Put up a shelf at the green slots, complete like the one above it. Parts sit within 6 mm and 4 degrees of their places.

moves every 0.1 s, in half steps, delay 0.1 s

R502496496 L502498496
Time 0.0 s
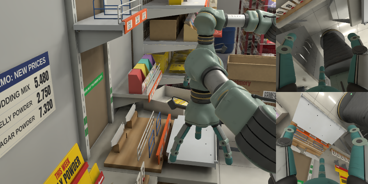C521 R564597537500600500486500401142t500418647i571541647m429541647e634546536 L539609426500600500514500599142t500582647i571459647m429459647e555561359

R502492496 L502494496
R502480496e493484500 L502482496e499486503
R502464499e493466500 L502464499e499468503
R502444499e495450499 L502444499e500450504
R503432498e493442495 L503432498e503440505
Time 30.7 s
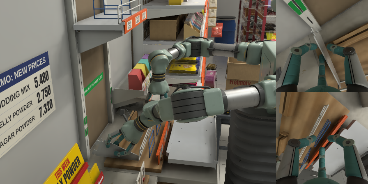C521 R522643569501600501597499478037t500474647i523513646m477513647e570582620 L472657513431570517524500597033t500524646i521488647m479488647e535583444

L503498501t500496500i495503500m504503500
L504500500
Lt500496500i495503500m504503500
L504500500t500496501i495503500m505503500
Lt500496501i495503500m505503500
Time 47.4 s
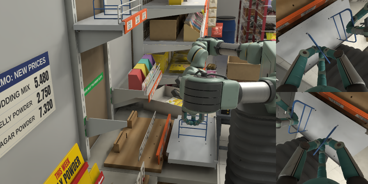C521 R560636553491590458519543588000t500495647i506504647m494504647e589587643 L553636523510591541521458588000t500505647i507496647m495496648e541569430

R501516502 L505514497
R503520501 L503520498
R503520501 L503522501
R503520501 L502520499
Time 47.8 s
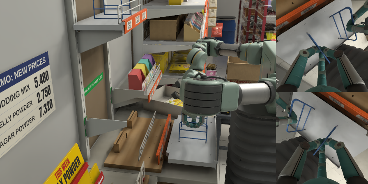C521 R560640553492590458518543589000t500495647i506504647m494504647e589589643 L553640523510591541521458588000t500505647i507496647m495496648e541571430

R504520502 L501518497
R503518505 L501516495
R503514505 L500514493
hold
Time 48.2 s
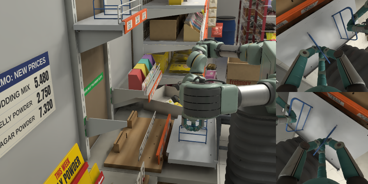C521 R560643554492590458518543589000t500495647i506504647m494504647e590591644 L553643522510591541521458588000t500505647i507496647m495496648e541574430

L502502496
Lt500489494i487508492m514509491
Rm516490490
hold
hold
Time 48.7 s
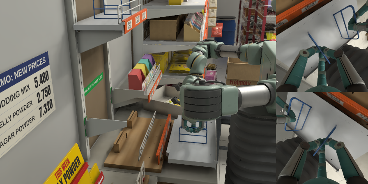C521 R560644554492590458518543589000t500494647i506504647m495504648e590591644 L553644522510591541521458588000t500505647i507496647m495496648e541574430

Rt500507495i491494493m511493492 Lt500494496i492505494m509507493
Rt500485501i510505500m490505499 Lt500516501i511494501m489495500
Rt500463502i530517502m468518501 Lt500538501i530483501m471485500
Rt500460501i535521501m463521501 Lt500541500i535480501m460478500
Rt500471499i532519500m468519500 Li531482499
R503494501t500483498m482510498 L502494499t500516498m481489498
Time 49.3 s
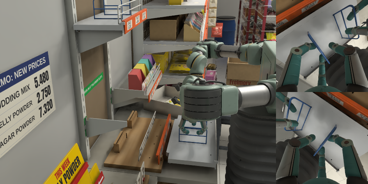C521 R560644554492590458518543589064t500458648i534520648m466520649e590591644 L553643522510591541521458588065t500543648i534480648m466480648e541574430

R504484502 L501484497t500508499
R507472508 L501472490
R521464532494502501500 L505464465509500499500
R537462559486502504500 L507464433515500498500
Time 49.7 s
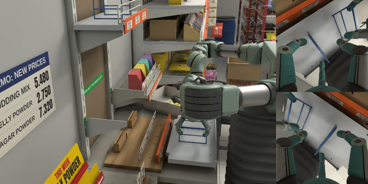C521 R560641555492590458518543589091t500447647i547527647m454527647e592589645 L553641521510591541521458588091t500553647i547473647m453473647e542572427

R556474588478504506500 L509476400523500496500
R564490602475504505500 L509492381525500495500e612532351
R559524605480504505500 L505526381520500495500
R545554597485504502500 L497556395514498496500
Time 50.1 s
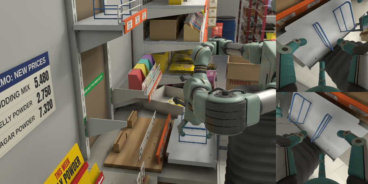C521 R569637569488585448519553582092t500446647i547527647m453527647e618591659 L554637505512584552520446582092t500554647i547473646m453473646e559577403

R532582586 L490584411
R520590574 L485590427
R512568548500500500500 L490566450
L497534474
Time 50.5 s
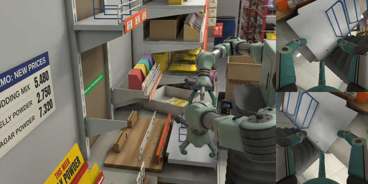C521 R574650583487582444519558579092t500446647i547527647m453527647e634594663 L552651491513582556519442579092t500554647i547473646m453473646e570584394

R504508507
hold
hold
hold
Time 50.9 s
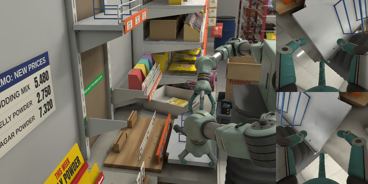C521 R574653585487582444519557580092t500446647i547527647m453527647e635594663 L552653488513582556519443580092t500554647i547473646m453473646e571584393

R502498499
hold
L501496502
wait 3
R502518496 L503518501
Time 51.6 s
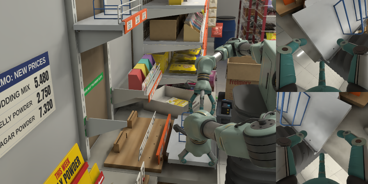C521 R574653585487582444519557580092t500446647i547527647m453527647e635594663 L552653489513582556519443580092t500554647i547473646m453473646e570584394

R501538495 L504540502500502500500
R500556493 L504558502
R498558492 L503558505
R498544485 L505544513
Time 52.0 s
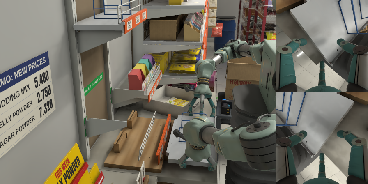C521 R574661584487582444519557580092t500446647i547527647m453527647e633598662 L552661489513582556519443580092t500554647i547473646m453473646e568588395

R498526476 L508526521
R494508471 L509510527500500500500
R494500471 L510500529
R497488479 L508488521e482494513
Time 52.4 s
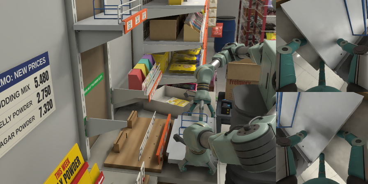C521 R573665580487582444519557580092t500446647i547527647m453527647e630601661 L553665493513582556519443580092t500554647i547473646m453473646e565590398

R500478488 L504478511e490486506
R501470495 L502470503
R502462499 L503462501
R497436499501498502500 L498436501i500502500
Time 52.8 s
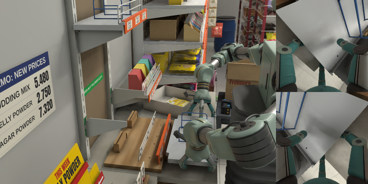C521 R573661578487582444519557580093t500446647i547530647m453528647e629600661 L553661495514582556519443580093t500554647i547470646m453472646e564588399

R494408501500498504500i500496500 L495408503501500502500i500504500
R489386502i500495499m500498500 L489386504500500504500i500505500
R486380504500500504500i499494499 L486380504501500506500i500506500m500502500
R474380506502500503500i499493499 L476380507i500507500
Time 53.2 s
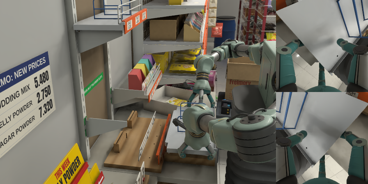C521 R571645579486582444518558580093t500446647i547530646m453528647e628594662 L551645495512582556519443580093t500554647i547470646m453472646e566582397

R459384510503500505500 L460384512501500506500
R436396514i500493500m500498500e454456492 L437394516i499507500m501502500e476454523
R418410518501498506500 L417408521501502506500i499507500e464456537
R399428522i500493500m501498500 L400426524i499507500m501503500e456458547
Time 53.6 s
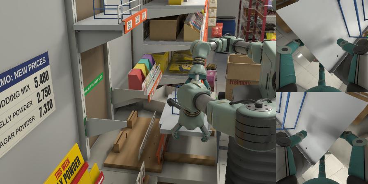C521 R562628581484582445517557580092t500446647i546528646m453527647e622587661 L542628497510582556520443579092t500554647i547471647m453472646e564574399

R389442523 L389442528i499507500
R382456525500500504500i500493500 L384456531502500503500
R381466526 L381466530500500504500i499507500
R381476526501500506500 L384474531501500506500i499508500
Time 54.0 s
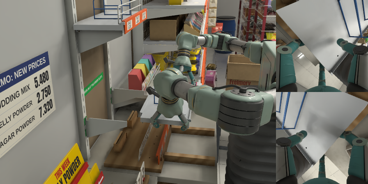C521 R542621586483582445516558580092t500446647i547528646m453527647e611584657 L523621502510582557521443579092t500554647i547472647m453473646e555570408

R382482525i500492500 L385480530
R384488524m500498499 L385488530501502506500
R386492523501498506500 L385492530
R387496524 L387494529m500502501
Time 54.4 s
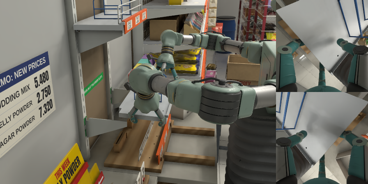C521 R523619590482581445516558580092t500446647i547527646m454527646e598582650 L503619506508582557522443579092t500554647i547472647m454474646e546570420

R389498523m500498500 L390496530500500504500i499508500
R403498520503500505500 L404496526
R419496515 L421496523m500501500
R433496512i499492501 L435496520502502503500
